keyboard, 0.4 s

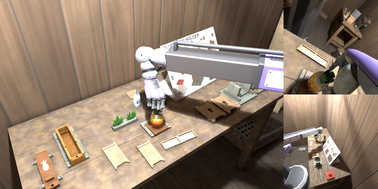R 65 632 714, -1 100 0, 35 0 -94, 22, tips 15 19 121, 15 76 123, 6 36 86, -8 32 79, -18 32 70. Base. Camera 756, 0 62 79, 100 1 0

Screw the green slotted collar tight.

> x4 thumb 1 5 0 index 0 -4 0
